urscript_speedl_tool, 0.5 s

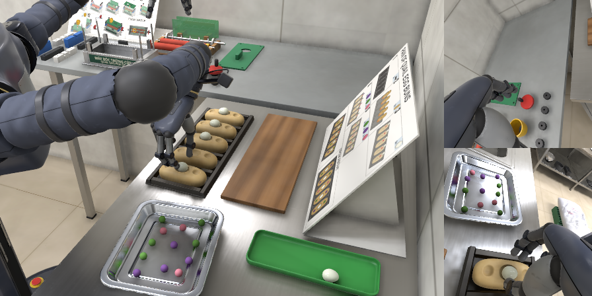R -96 537 756, 12 99 -4, -66 5 -75, 33, tips 15 23 124, 24 71 125, 7 71 125, -10 40 66, -21 38 58. L -160 350 1229, 0 100 0, -96 0 -30, 96, tips 15 12 123, 21 -106 124, 4 -106 125, -13 -107 122, -28 -104 102. Camera 605, 0 56 83, 100 1 0

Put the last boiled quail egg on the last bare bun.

speedl(in_tool([0.108, 0.005, -0.024, -0.14, -0.02, 1.08]), a=5) # right
rq_move(167) # right
set_thumb([0.000, 0.000, 0.000]) # right
set_index([0.000, 0.000, 0.000]) # right
set_middle([0.000, 0.000, 0.000]) # right
set_ring([0.000, 0.000, 0.000]) # right
set_little([-0.002, 0.001, 0.003]) # right
speedl(in_tool([0.000, 0.000, 0.000, 0.00, 0.00, 0.00]), a=5) # left
rq_move(0) # left
set_thumb([0.000, 0.000, 0.000]) # left
set_index([0.000, 0.000, 0.000]) # left
set_middle([0.000, 0.000, 0.000]) # left
set_ring([0.000, 0.000, 0.000]) # left
set_little([0.000, 0.000, 0.000]) # left
